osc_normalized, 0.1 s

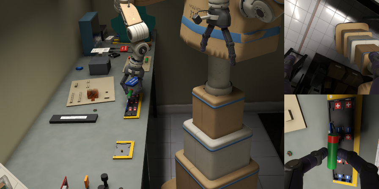R 380 -177 66, 22 -17 -96, -78 56 -28, 12, tips 0 -13 146, 0 16 146. L 260 306 374, 0 0 -100, 0 -100 0, 126, tips 0 75 146, 0 -74 147. Base. Camera 853 1051 730, -35 -81 -46, -90 43 -8

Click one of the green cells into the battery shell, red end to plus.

[0.003, 0.012, -0.047, -0.006, -0.008, 0.034, 1.00, 0.000, 0.000, 0.000, 0.000, 0.000, 0.000, 0.000, 0.000, 0.000, 0.000, 0.000, 0.000, -1.00, 0.000, 0.000, 0.000, 0.000, 0.000, 0.000, 0.000, 0.000, 0.000]
